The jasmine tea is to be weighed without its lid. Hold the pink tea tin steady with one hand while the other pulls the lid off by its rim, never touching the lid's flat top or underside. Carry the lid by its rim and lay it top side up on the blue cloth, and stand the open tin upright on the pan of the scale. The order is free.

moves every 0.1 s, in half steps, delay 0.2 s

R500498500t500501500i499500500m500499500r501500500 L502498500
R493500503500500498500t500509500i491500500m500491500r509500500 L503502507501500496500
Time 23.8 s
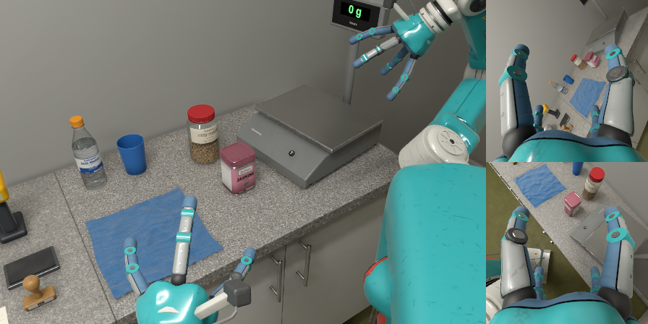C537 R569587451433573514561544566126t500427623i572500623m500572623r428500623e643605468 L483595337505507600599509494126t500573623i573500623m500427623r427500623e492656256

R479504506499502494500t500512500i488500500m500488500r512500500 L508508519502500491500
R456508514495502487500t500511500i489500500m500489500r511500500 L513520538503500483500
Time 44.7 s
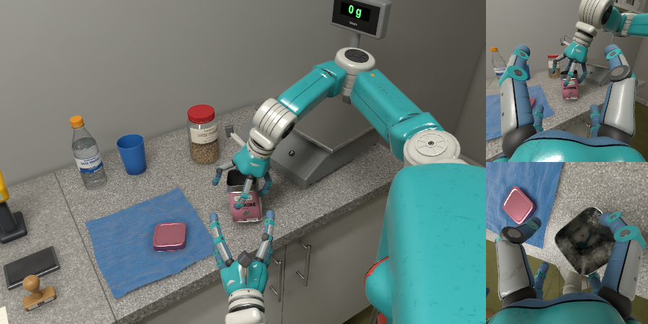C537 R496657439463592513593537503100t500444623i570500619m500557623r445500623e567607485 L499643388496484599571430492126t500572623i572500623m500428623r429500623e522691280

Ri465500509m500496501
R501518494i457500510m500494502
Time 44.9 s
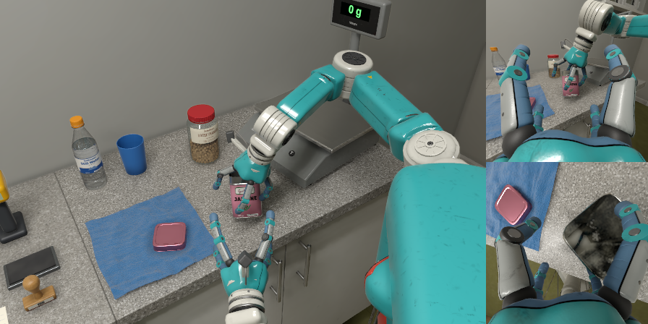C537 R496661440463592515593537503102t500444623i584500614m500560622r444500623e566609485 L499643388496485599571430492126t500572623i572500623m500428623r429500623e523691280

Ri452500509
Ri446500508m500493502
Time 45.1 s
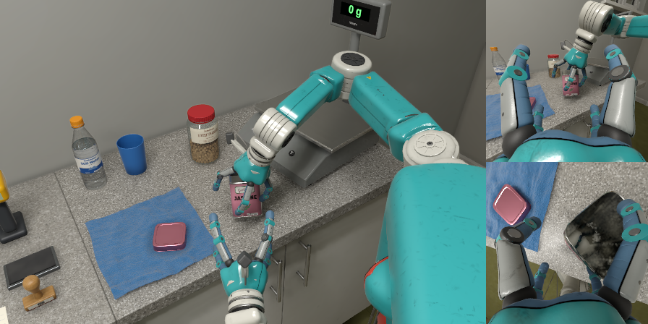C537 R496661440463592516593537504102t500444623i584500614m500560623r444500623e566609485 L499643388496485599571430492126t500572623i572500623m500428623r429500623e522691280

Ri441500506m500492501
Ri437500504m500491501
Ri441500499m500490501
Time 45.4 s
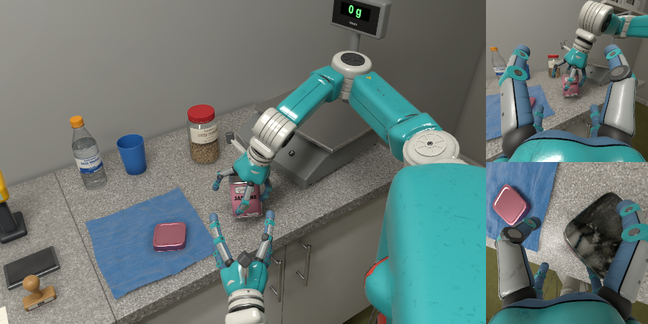C537 R496661440463592516593537504102t500444623i583500615m500560623r444500623e566609485 L499643388496485599571430492126t500572623i572500623m500428623r429500623e522691280

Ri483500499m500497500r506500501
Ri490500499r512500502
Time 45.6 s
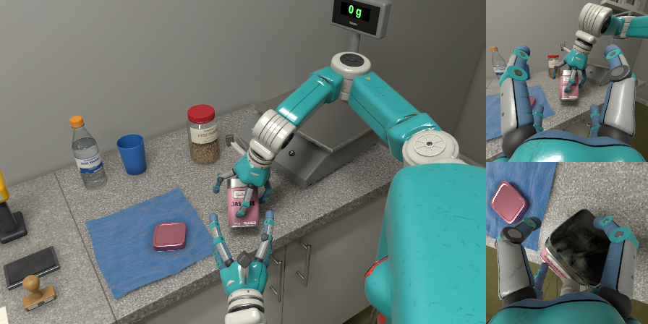C537 R496662439464592514593536503098t500444623i549500624m500555624r439500622e565609485 L499643388496485599571430492126t500572623i572500623m500428623r429500623e522691280

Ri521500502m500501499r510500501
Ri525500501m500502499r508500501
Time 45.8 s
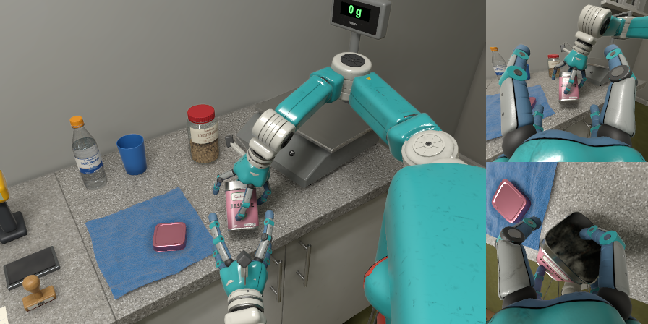C537 R496663439464593511593536502095t500444623i528500621m500553624r439500622e566610485 L499643388496485599571430492126t500572623i572500623m500428623r429500623e522691280

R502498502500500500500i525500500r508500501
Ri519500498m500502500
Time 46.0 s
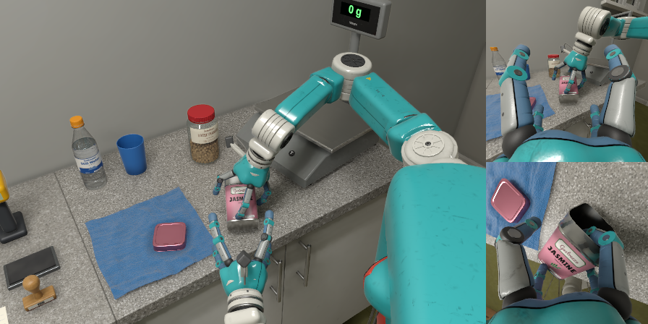C537 R496663439464593510593536502095t500444623i534500623m500553624r442500623e567610485 L499643388496485599571430492126t500572623i572500623m500428623r429500623e522691280

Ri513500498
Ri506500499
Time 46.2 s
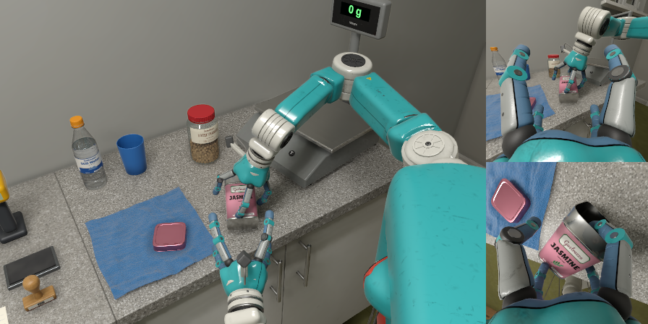C537 R496663439464593510593536502097t500444623i554500623m500554623r446500623e567610485 L499643388496485599571430492126t500572623i572500623m500428623r429500623e522691280

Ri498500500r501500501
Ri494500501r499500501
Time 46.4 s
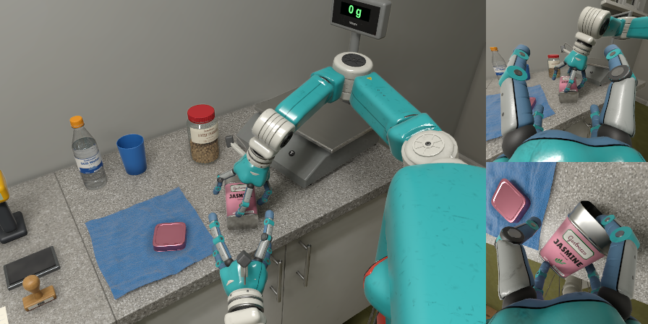C537 R496663439464593510593536502097t500444623i562500622m500555623r449500623e567610485 L499643388496485599571430492126t500572623i572500623m500428623r429500623e522691280

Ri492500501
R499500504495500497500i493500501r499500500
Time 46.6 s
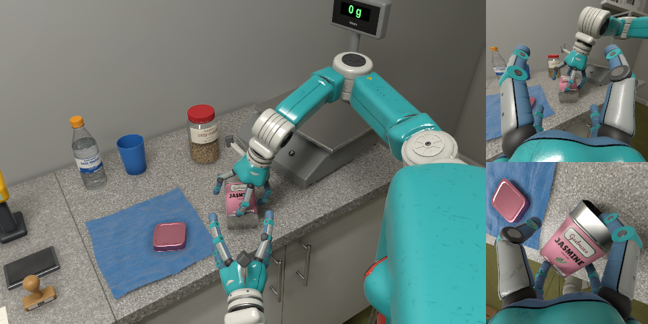C537 R496663439464593510593536502098t500445623i563500622m500555623r449500623e567610485 L499643388496485599571430492126t500572623i572500623m500428623r429500623e522691280

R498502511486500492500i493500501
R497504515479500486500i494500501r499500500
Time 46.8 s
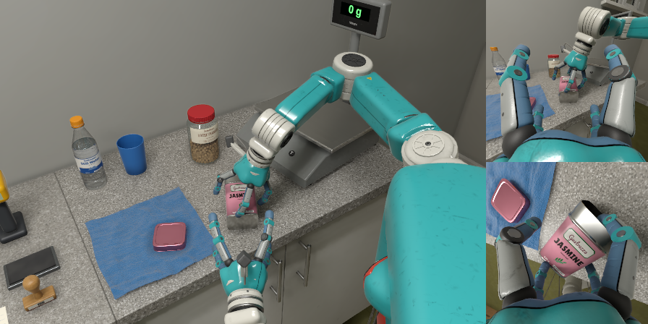C537 R496663439464593510593536502098t500445623i560500622m500555623r447500624e567610485 L499643388496485599571430492126t500572623i572500623m500428623r429500623e522691280

R497506519476500480500
R495506519475500476500i495500501
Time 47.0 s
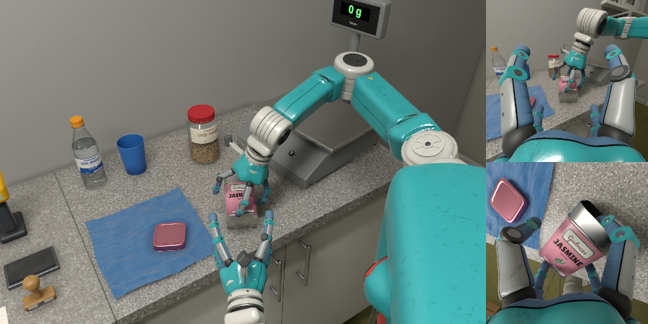C537 R496664441466594505594534500098t500445623i557500623m500555623r446500624e568610486 L499643388496485599571430492126t500572623i572500623m500428623r429500623e522691280

R495508519475498474500r501500500
R495510519477496474500
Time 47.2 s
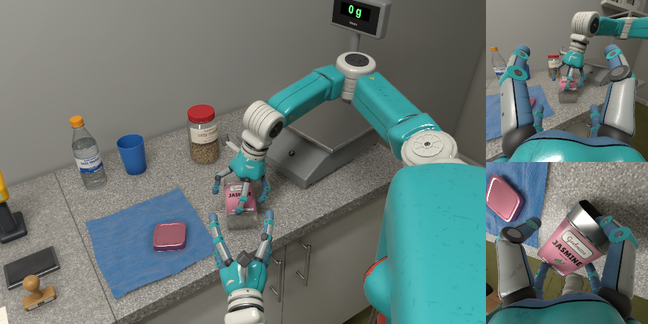C537 R496665442474596496596526498098t500444623i555500623m500555623r444500623e569610486 L499643388496485599571430492126t500572623i572500623m500428623r429500623e522691280

R497510519477496476500r502500500e483506495
R500500522478490480500i498500500r503500500e487506496
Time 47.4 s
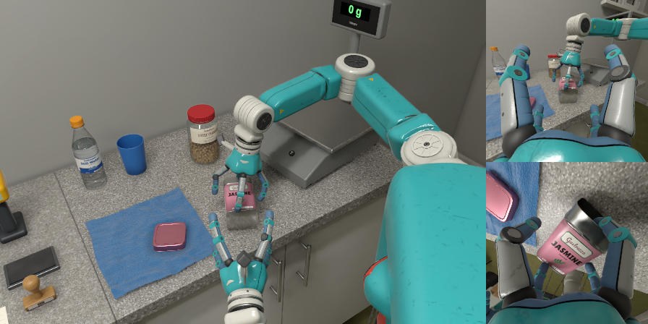C537 R496666444483598487599516496098t500444623i554500623m500555623r443500623e569611486 L499643388496485599571430492126t500572623i572500623m500428623r429500623e522691280

R505488528479484486500i501500500r504500500
R506488521484486493500i503500500r502500500
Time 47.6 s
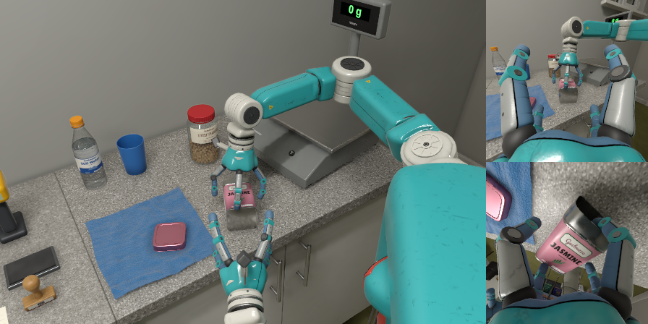C537 R495667446495597475600505497098t500444623i552500624m500555623r443500623e566612485 L499643388496485599571430492126t500572623i572500623m500428623r429500623e523691280

R504490509r499500500
Rr499500500
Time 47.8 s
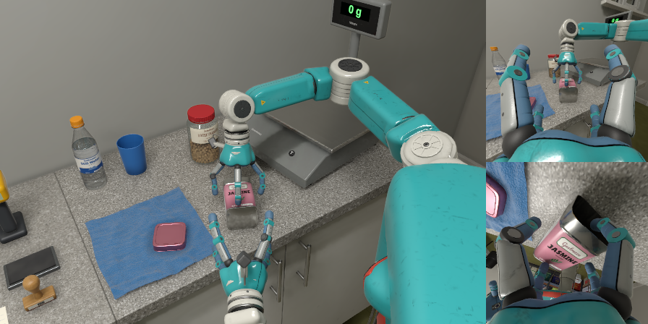C537 R496666448500595469600501502098t500444623i552500624m500555623r445500623e566613485 L498643388496485599571430492126t500572623i572500623m500428623r429500623e522691280

hold
R502498500500500500500
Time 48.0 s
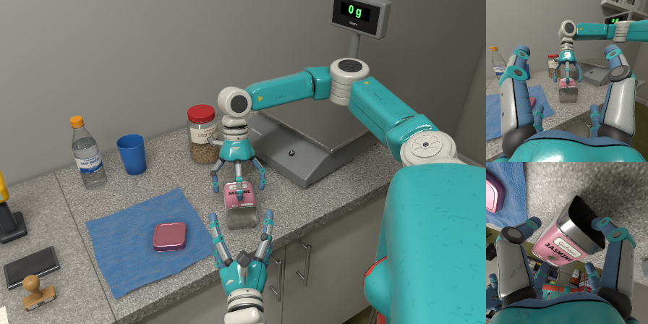C537 R496665450502594466600500505098t500444623i554500624m500555623r445500623e566613485 L499643388496485599571430492126t500572623i572500623m500428623r429500623e522691280

Rt500499500i504500499m500502500r496500500
Rt500494501i513500498m500506501r486500499
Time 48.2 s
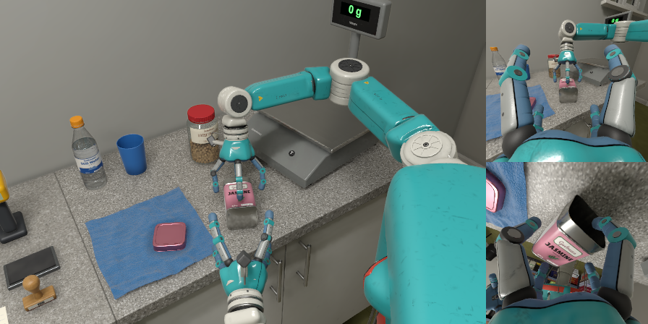C537 R496665450502594466600500505098t500444623i555500624m500555623r445500623e566613485 L499643388496485599571430492126t500572623i572500623m500428623r429500623e522691280

Rt500488501i530500492m500512501r475500495
Rt500488501i533500489m500515500r466500488
Rt500489499i529500487r475500489
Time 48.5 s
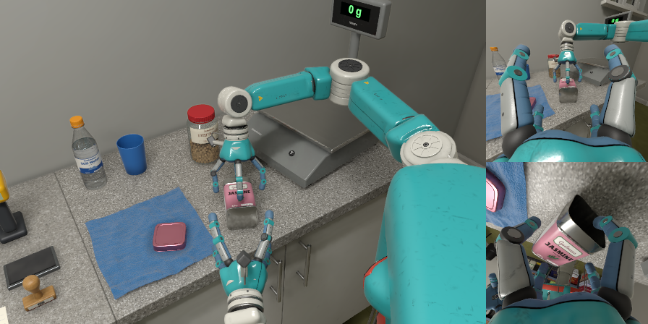C537 R496665450502594466600500505105t500441624i562500623m500559624r437500623e566613485 L499643388496485599571430492126t500572623i572500623m500428623r429500623e522691280

Ri517500490m500506499r484500491
Rr492500494
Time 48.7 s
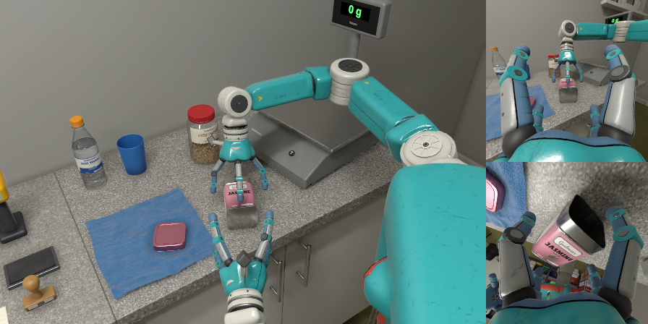C537 R496665450502594466600500505123t500432625i584500617m500569624r416500617e566613485 L499643388496485599571430492126t500572623i572500623m500428623r429500623e522691280

Rr494500496
Rt500501500m500499500
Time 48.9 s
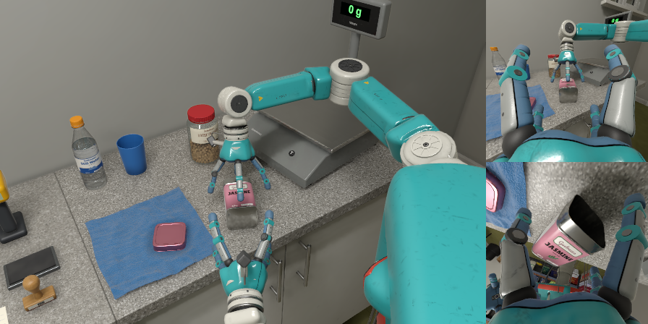C537 R496665450502594466600500505126t500429624i593500611m500572623r409500613e566613485 L499643388496485599571430492126t500572623i572500623m500428623r429500623e522691280

R501502504500498500500t500510500m500490500
R500508510498498500500t500512500m500488500
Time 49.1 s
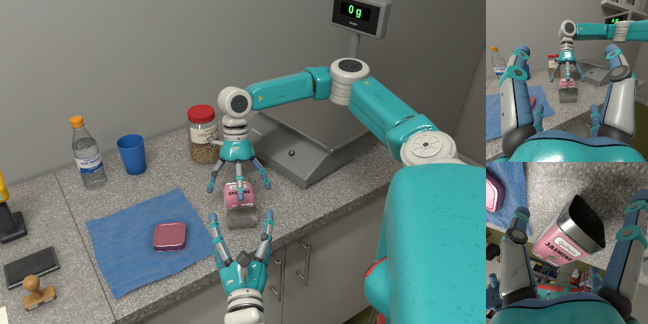C537 R496665450502594466600500505126t500428623i596500609m500572623r405500610e566613485 L499643388496485599571430492126t500572623i572500623m500428623r429500623e522691280

R499514516496496501500t500511500m500489500
R499518518496496501500t500508499m500490499
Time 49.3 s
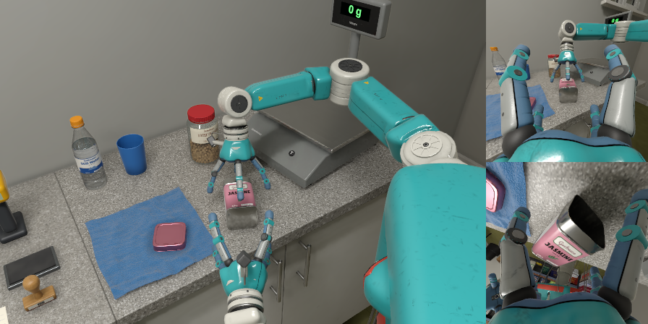C537 R496666450502594466600500506126t500430624i596500609m500570624r405500609e566613485 L499643388496485599571430492126t500572623i572500623m500428623r429500623e522691280

R499518515t500506500m500496500
R498520513498498500500t500505500m500496500
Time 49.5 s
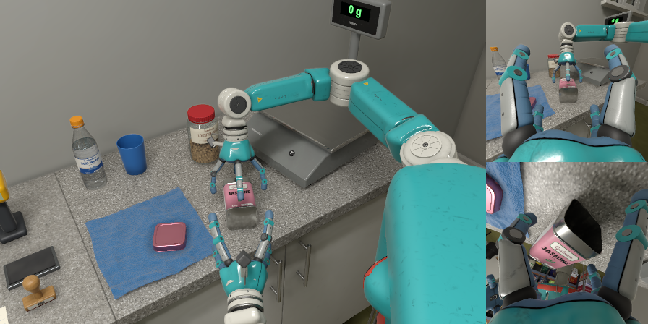C537 R496668452503593464600500507107t500440624i596500609m500560624r405500610e566615486 L499643388496485599571430492126t500572623i572500623m500428623r429500623e522691280

R500518510t500498500m500496500
R499516506t500506501i499500501m500480499r501500500
